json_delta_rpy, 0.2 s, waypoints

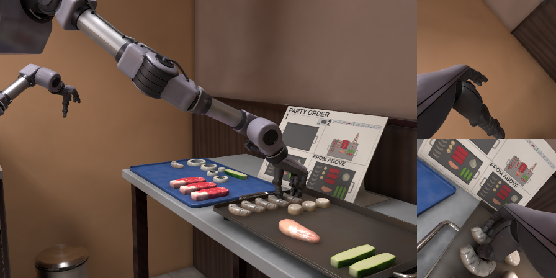R 322 -781 892, 0 0 -100, 84 -54 0, 29, tips 15 24 124, 22 69 126, 5 68 126, -12 41 58, -27 39 53. L 514 236 1088, 39 28 -88, -86 -23 -45, 96, tips 15 12 123, 26 -105 124, 5 -106 125, -16 -106 122, -40 -102 103. Base. Camera -803 -1081 1261, 88 44 -17, 44 -90 0

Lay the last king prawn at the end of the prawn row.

{"right": {"position": {"x": 0.1, "y": 0.0, "z": 18.8}, "grip": 0.32, "thumb": {"thumb_x": 0.1, "thumb_y": -0.2, "thumb_z": 0.0}, "index": {"index_x": -0.3, "index_y": 0.3, "index_z": 0.0}, "middle": {"middle_x": 0.0, "middle_y": 0.3, "middle_z": 0.0}, "ring": {"ring_x": 0.0, "ring_y": -1.0, "ring_z": 5.7}, "little": {"little_x": 0.0, "little_y": -1.5, "little_z": 5.2}}, "left": {"position": {"x": -0.1, "y": 0.2, "z": 0.5}, "rotation": {"roll": -0.2, "pitch": 0.3, "yaw": -0.2}}, "base": {"forward": -0.1, "left": 0.0, "turn_left": 0.0}}
